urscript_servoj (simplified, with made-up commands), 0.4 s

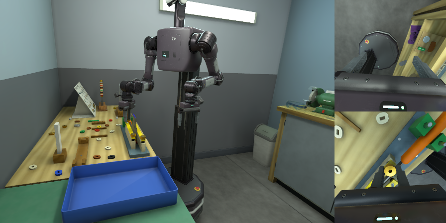R joints 0 6 -32 100 35 -99 73, 405 -96 888, 0 0 -100, -97 -25 0, 27. L joints -47 -3 2 135 7 -88 59, 222 241 911, 0 0 -100, 93 -36 0, 110. Torso joints 870. Base. Camera 1120 819 1252, -74 -62 -26, -65 76 5
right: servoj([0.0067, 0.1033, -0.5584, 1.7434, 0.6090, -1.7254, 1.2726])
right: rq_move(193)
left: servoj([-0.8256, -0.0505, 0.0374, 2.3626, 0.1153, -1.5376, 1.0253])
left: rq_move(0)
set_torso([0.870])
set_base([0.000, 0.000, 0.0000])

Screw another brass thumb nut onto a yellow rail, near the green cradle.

right: servoj([0.0008, 0.0930, -0.5518, 1.7261, 0.6078, -1.7057, 1.2662])
right: rq_move(255)
left: servoj([-0.8249, -0.0514, 0.0382, 2.3623, 0.1152, -1.5378, 1.0243])
set_base([0.000, 0.000, -0.0001])
